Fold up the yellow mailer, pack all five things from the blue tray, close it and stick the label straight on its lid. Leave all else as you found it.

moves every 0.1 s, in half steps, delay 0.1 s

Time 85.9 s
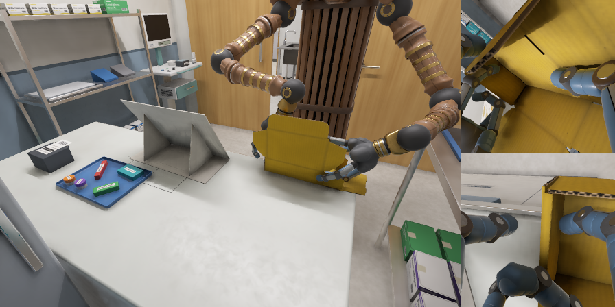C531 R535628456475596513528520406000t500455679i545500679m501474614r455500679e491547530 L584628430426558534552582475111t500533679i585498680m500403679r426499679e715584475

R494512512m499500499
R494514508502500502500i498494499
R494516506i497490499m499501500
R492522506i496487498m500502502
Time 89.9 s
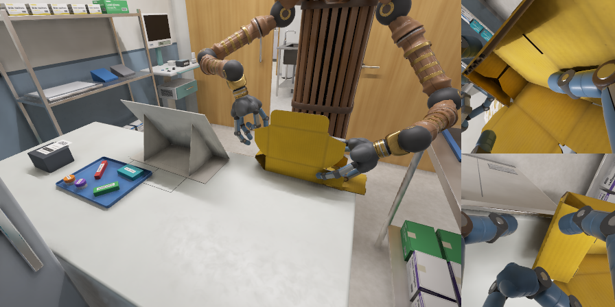C531 R524614470531593479551465421000t500455679i545500679m500475614r455500679e469551583 L584627431425556535550583476106t500529675i587495679m500403679r434497679e715585476

Lt500526507
Lt500529509
hold
R504498498
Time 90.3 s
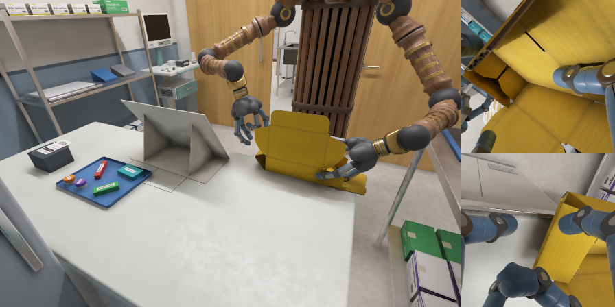C531 R524614470531593479550465421000t500455679i545500679m500475614r455500679e469552583 L584627431425557535551582475113t500536677i587497679m500403679r434499679e715584475

R506498498
hold
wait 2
Rt500495500i513500501r486500501
Ri519500503r481500503
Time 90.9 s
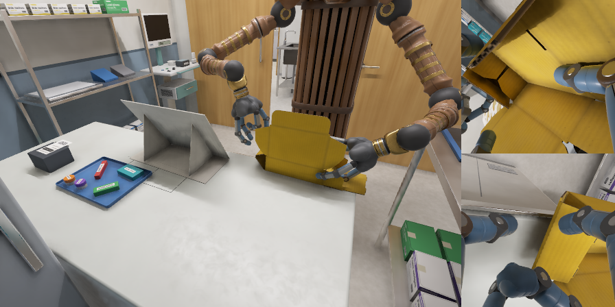C531 R525614470531593480550466421000t500455679i545500679m500475614r455500679e469552583 L584627431426557535551582475115t500538679i587497679m500403679r434498679e715584475

Ri519500503r481500503
Ri519500502r481500502
Ri519500500r481500500
Ri519500500r481500500
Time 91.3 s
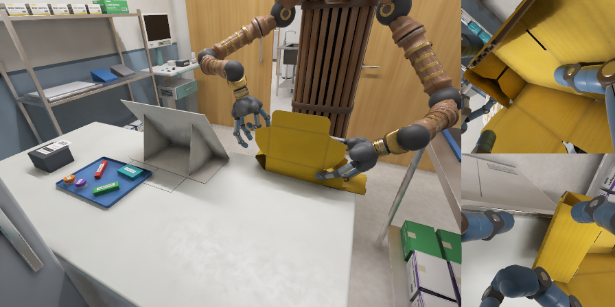C531 R525614470531593480550466421004t500450679i565500682m500475614r435500682e469552583 L584627431426557535551582475115t500538679i587497679m500403679r434498679e715584475

Ri519500498r481500498
Ri519500497r481500497
Ri515500497r483500497
Ri510500498
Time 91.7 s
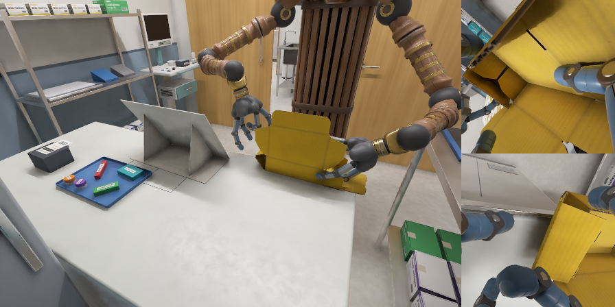C531 R525614470531593480550466421005t500450679i587500681m500475614r412500680e469552583 L584627431426557535551582475115t500538679i587497679m500403679r434498679e715584475

hold
hold
Rt500505500i490500501m500501509r510500501
Ri481500503m500506515r519500503
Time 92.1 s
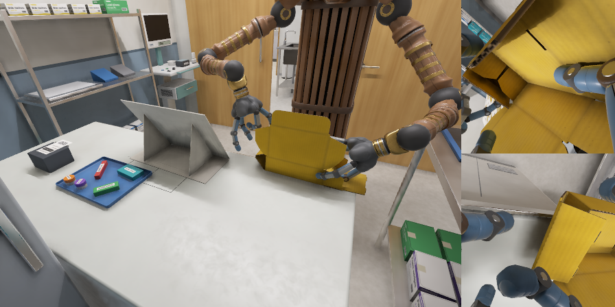C531 R525614470531593480550466421004t500450679i597500679m500475614r401500679e469552583 L584627431426557535551582475115t500538679i587497679m500403679r434498679e715584475

Ri481500502m500506515r519500503
Rt500506496i481500501m500507515r519500501
Rt500504497i481500500m500508514r519500500
Ri481500499m500509514r519500499
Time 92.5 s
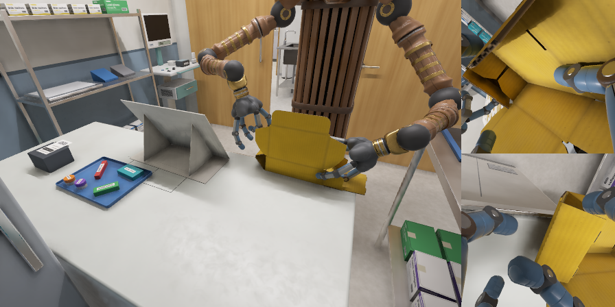C531 R525614470531593480550466421004t500457677i575500681m500481632r423500681e469552583 L584627431426557535551582475115t500538679i587497679m500403679r434498679e715584475

Rt500504497i482500499m500510514r519500499
Rt500496502i483500498m500511513r517500498
Ri485500498m500511513r515500498
Ri489500499m500512513r512500499
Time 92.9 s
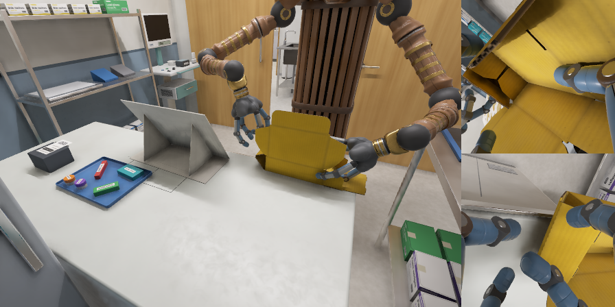C531 R525614470531593480550466421014t500459676i553500680m500492648r445500680e469552583 L584627431426557535551582475115t500538679i587497679m500403679r434498679e715584475

Rm500513512
Rm500514512
Rm500515511r502500500 Lt500495500i500504500r502502499
Rm500515510 Lt500491499i501507499r503504499
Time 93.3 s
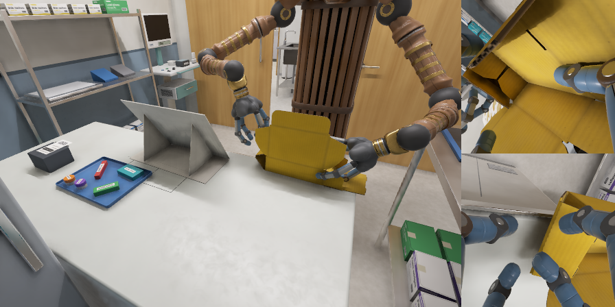C531 R525614470531593480550466421032t500456678i545500679m500507663r454500679e469552583 L584627431426557535551582475115t500538679i587497679m500403679r434498679e715584475

Rm500516509 Lt500489498i501509499r504505498
Rm500517509 Lt500493498i499509499r508507498
Rm500516507 Lt500502500i496505500r512506498
Rm500515505 Lt500512503i492499501r515505499
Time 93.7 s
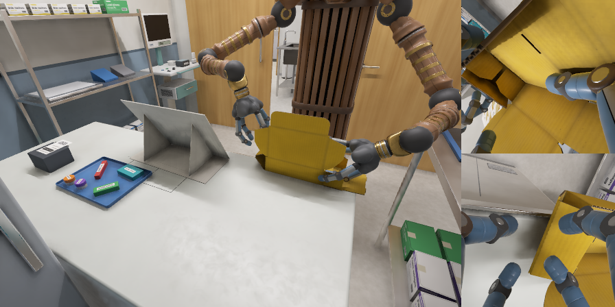C531 R525614469531593480551466421051t500456678i545500679m500526675r455500679e469552582 L585628430425556535551583476102t500525677i591506678m500403679r432501678e715585476

Rm500513503
Rm500512502
hold
hold
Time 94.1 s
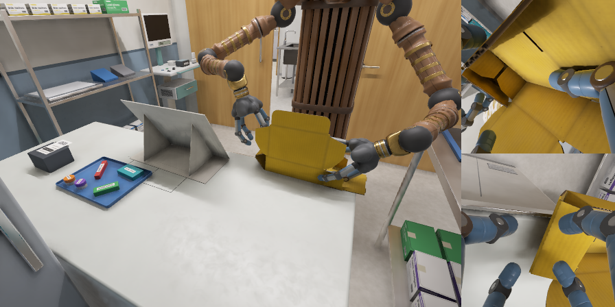C531 R525614470531593480550466421066t500455678i545500679m500542679r455500679e469552583 L584627430425556535550583476108t500531678i589506678m500403679r434504679e715585476

hold
hold
R500508494497508480500t500501500i497500499m500497499r503500499
R500518488497518460500t500507498i488500496m500489496r512500496
R498526486496522450500t500501500i497500499m500497499r503500499
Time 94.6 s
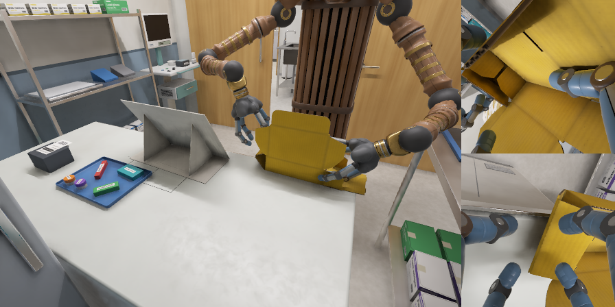C531 R525615469536591478547462420069t500456678i544500679m500544679r455500679e470554584 L584627430425556534550583476108t500531678i589506678m500403679r434504679e715585476

R500526486494524448500t500507498i489500497m500489497r511500497 Lt500508500i496489501r502492500
R508526484492522450500t500498501i505500502m500505502r495500502 Lt500511501i494487502r503488500
R517522479493518456500t500498501e550566514 Lt500515501i492487502r504487500
R531516477495510470500 Lt500519502i490489502r507489499
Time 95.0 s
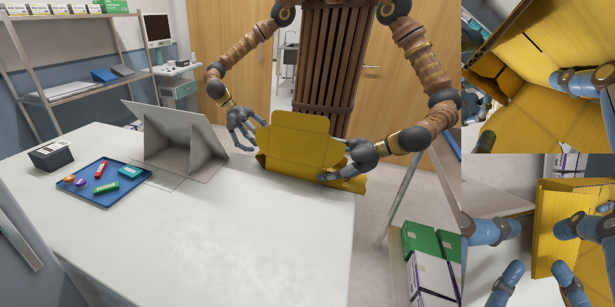C531 R526620465562571467516448416055t500461677i536500676m500536676r464500676e481572593 L584627430425556534551583476108t500531677i590499678m500403679r433499679e715585476

R543508475496504486500 Lt500520503i488495502r510496499
R549496474500502504500 Lt500520504i488503501r513503499
R547488477509500518500
R541488479519500533500e456438435
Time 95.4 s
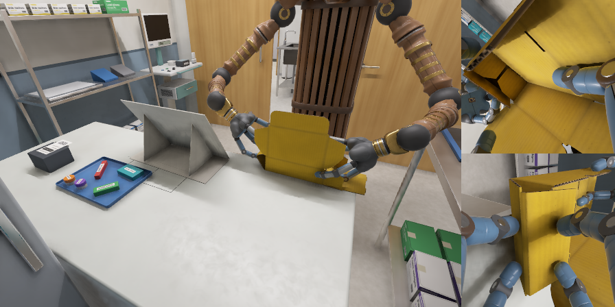C531 R534621460569562462505444417065t500457679i542500679m500542678r457500679e486578590 L583627431425557535551582475114t500537678i587494680m500403679r433494679e715584475

R539492481525500547500m500501501 Lt500495500i500506498r503506499
R532498485528500553500 Lt500491500i500510498r505509499
R522504489528500553500 Lt500489499i501513497r506513498
R518514493528500553500 Lt500494499i499512497r509512497
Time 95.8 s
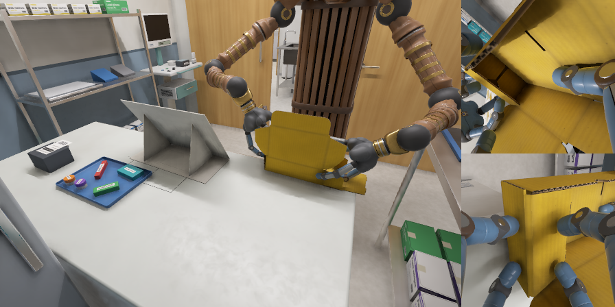C531 R541621456546585475519463409066t500457679i542500679m500543679r456499679e477562573 L584628430425557534551582475110t500532679i589500678m500403679r433499679e715585475

R514520494528498551500r501501500e516426369 Lt500503500i496505499r512508497
R510528496525498547500e530440377 Lt500512502i492497502r514502498
R506532498521500541500e539460397
R502524502513500526500
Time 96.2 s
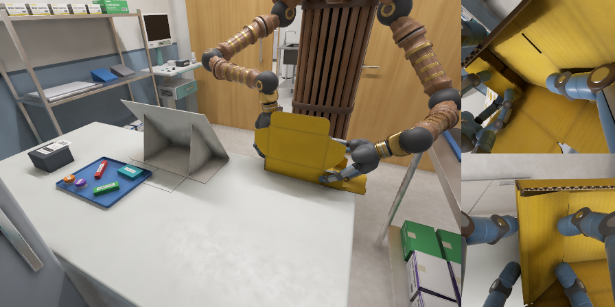C531 R543626455511599494528491405067t500457679i543500679m500543679r457500679e479547547 L585628430425556535550583476104t500527677i590509676m500403679r433507678e715585476

Rr501501500 Lt500512502i496487503r505487501
R498502502 Lt500516502i495487504r506487502
Lt500519502i493487504r508487502
Lt500520502i491490502r511488500
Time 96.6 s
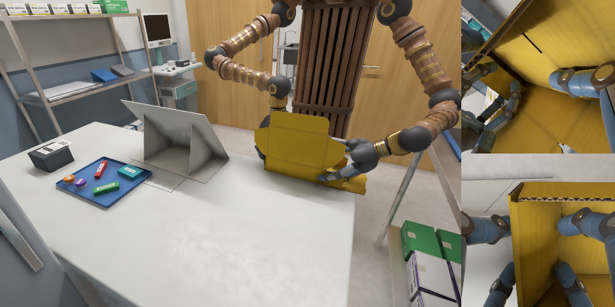C531 R543629456500600500529500404067t500457679i543500679m500543679r457500679e483545540 L584627430425556535551583476109t500532678i589498679m500403679r432500679e715585476

Lt500520502i490495500r514492498
Lt500519503i493502499r515496497
hold
Rr500499500
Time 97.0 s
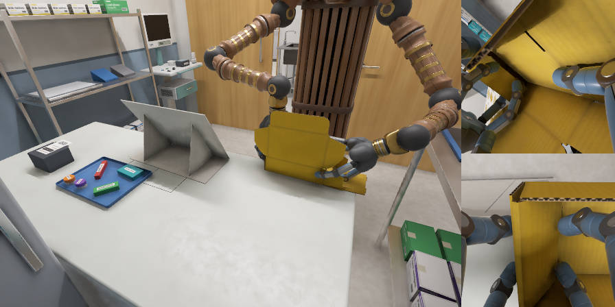C531 R542629456500600500529500404067t500457679i543500679m500543679r458501679e483545540 L583627431425557535551582475113t500536678i588494680m500403679r434494680e715584475

R500500500m500499499 Lt500496501i498510498r502511497
Lt500494501i499513497r501513497
Ri500499500 Lt500492501i498513497r501513497
R500500502t500505500m500494500r505500500 Li496509499r505511497
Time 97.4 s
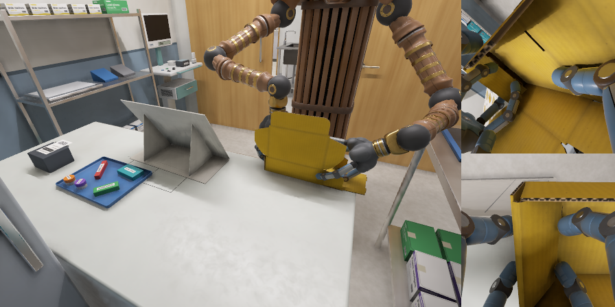C531 R542629455500600500529500404066t500457679i543500679m500542679r458500679e483545540 L584628430426557534552582476109t500532679i589502678m500403679r432501678e715584475

R498498504t500511500m500489500r500501500 Lt500504501i494500501r510504499
Rt500499500m500493501 Lt500512500i492492504r515497500
R498498502t500507496i487500495m499490495r513501494
R496500502t500515491i474500489m499480488r526500488
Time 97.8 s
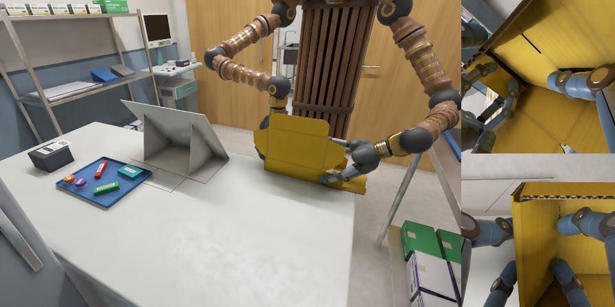C531 R542629456500600500529500404055t500461680i543500679m500536679r459500679e482545540 L585628430425556535550583476105t500528679i589508677m500403679r431508677e715585476

R496500502i475500489 Lt500508501i497494500r504490501
R498498502t500513495i482500492m499484492r520501491 Lt500512502i496492499r506487501
R502498502t500508498i491500498m500492498r515502495 Lt500516504i493490499r508487501
R504498502t500507499i494500499m500495500r513502496 Lt500520504i490491499r511488500
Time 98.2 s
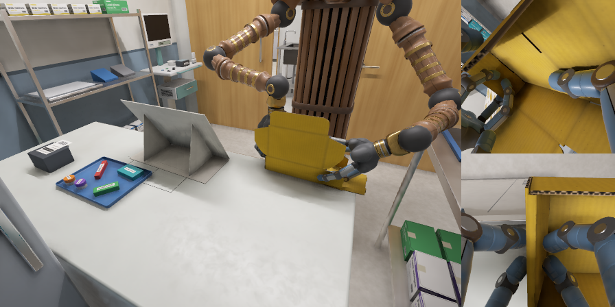C531 R541629456500600500529500404025t500474672i519500669m500519669r476498672e482544541 L584627430425556535551583476108t500530677i590500679m500403679r432500679e715585476

R504498502t500507498i493499498m500495500r514502495 Lt500522505i488494501r513493499
R502498502t500509497i490499496m499493498r515503493 Lt500522504i485499501r515499497
Rt500509497i488498495m499491497r516503492
R502500500t500509497i487498494m499490496r516503492
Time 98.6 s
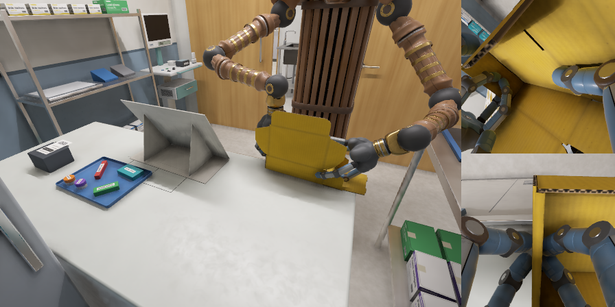C531 R540628457500600500529500404014t500480672i515501669m501514670r482498671e481544541 L584627431425557535551582475113t500536679i590496678m500403679r433494680e715584475

R502498500t500509496i485498492m499489495r518503491
R502498502t500510495i484497490m499488494r519504490
R500498502t500510494i484497489m499488493r519504489
Rt500507496i486496491m499491495r515505491
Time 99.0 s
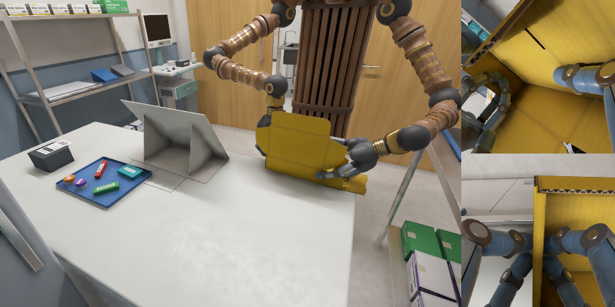C531 R540628457500600500529500404012t500482673i514501670m501514671r483498673e481544542 L584627431425557535551582475114t500537679i590498678m500403679r434495680e715584475

Rt500502499i492496495m498498499r508505495
R498500502t500503498i490495493m498496498r510505494
Rt500506497i487495491m498493496r513506492
Rt500508495i483495488m498489493r516505489
R500498500t500509495i482495487m498488493r518506489
R500504500
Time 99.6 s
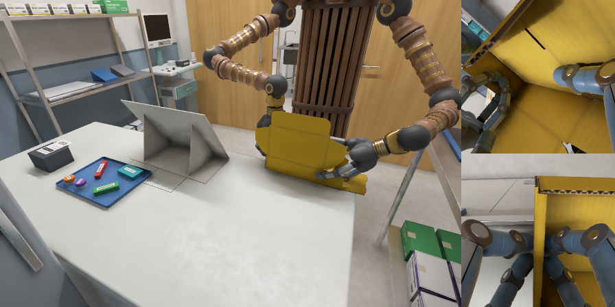C531 R540628457500600499529499404012t500483673i514502670m501514672r484499673e481544542 L584627431425557535551582475114t500537679i590498678m500403679r434495680e715584475

R500514500i481494487
R500520502i481494486
R500524502t500508495m497490494r517507489
R500534502502500500500i481493486
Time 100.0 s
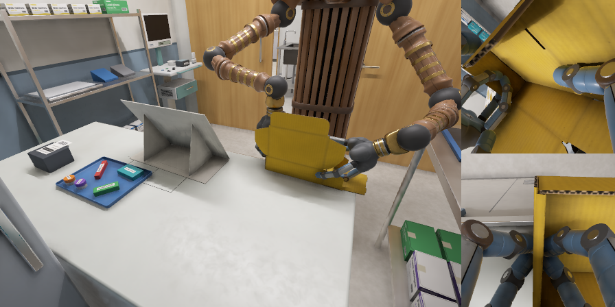C531 R540630457500600499529499404011t500483672i514502670m502514671r484498672e481545542 L584627431425557534551582475114t500537679i589498678m500403679r434495680e715584475

R500540500t500508495i486497492m498485490r518502488
R502540502
R502534502r515504491
hold
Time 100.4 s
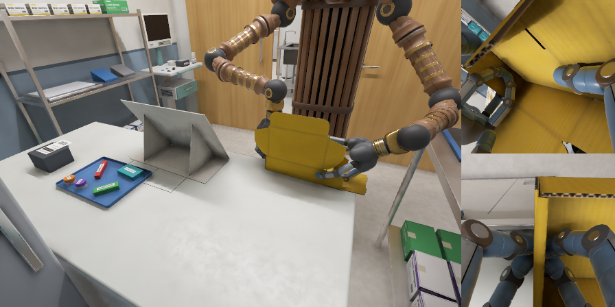C531 R540633457500600499529499404009t500485671i513504669m503513670r488495669e482547542 L584627431425557535551582475114t500537679i589498678m500403679r434495680e715584475

hold
R502514500 L504514500
R500508496502498500500e502496494 L502512498508498510500
R498506490e504492490 L502512496508496510500
R496506486502496500500 L502512494506494510500
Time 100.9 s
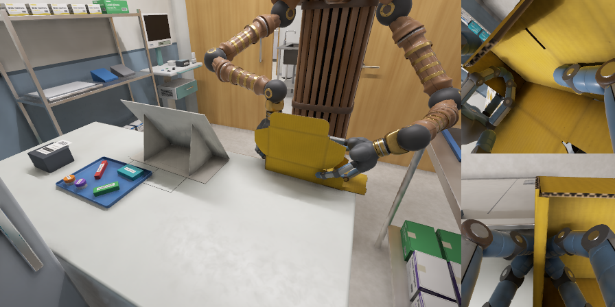C531 R539633456500600499530499404009t500484671i514504670m503513671r489495669e482547542 L584627431425557535551582476115t500538679i590498678m500403679r434496680e715585475

R494506484502494500500 L500512492504494510500
R494506484500496500500 L500512492506496510500
R496506490500498500500
L500514496504500510500
